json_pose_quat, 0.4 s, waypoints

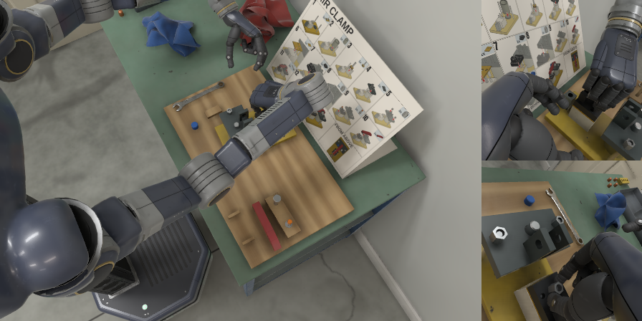R 553 13 105, 6 4 -100, -51 86 0, 3, tips 15 34 124, 15 60 126, 6 44 74, -10 40 66, -21 39 59. L 566 149 159, -46 -62 -64, -80 60 0, 53, tips 15 -13 125, 24 -81 126, 7 -81 126, -10 -40 66, -21 -39 59. Base. Camera 267 -411 1049, 16 33 -93, 88 -48 -2
{"right": {"position": [0.553, 0.013, 0.105], "rotation": [0.034, -0.262, 0.964, 0.012], "gripper": 0.003, "thumb": [0.015, 0.034, 0.124], "index": [0.015, 0.060, 0.126], "middle": [0.006, 0.044, 0.074], "ring": [-0.010, 0.040, 0.066], "little": [-0.021, 0.039, 0.059]}, "left": {"position": [0.566, 0.149, 0.159], "rotation": [0.380, 0.407, -0.808, 0.192], "gripper": 0.053, "thumb": [0.015, -0.013, 0.125], "index": [0.024, -0.081, 0.126], "middle": [0.007, -0.081, 0.126], "ring": [-0.010, -0.040, 0.066], "little": [-0.021, -0.039, 0.059]}, "base": [0.000, 0.000, 0.000]}

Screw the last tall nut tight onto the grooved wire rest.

{"right": {"position": [0.553, 0.014, 0.105], "rotation": [0.034, -0.089, 0.995, 0.004], "gripper": 0.000, "thumb": [0.016, 0.044, 0.122], "index": [0.018, 0.047, 0.122], "middle": [0.006, 0.043, 0.072], "ring": [-0.010, 0.040, 0.064], "little": [-0.021, 0.039, 0.058]}, "left": {"position": [0.565, 0.148, 0.158], "rotation": [0.379, 0.409, -0.808, 0.190], "thumb": [0.014, -0.013, 0.125], "little": [-0.021, -0.039, 0.058]}}
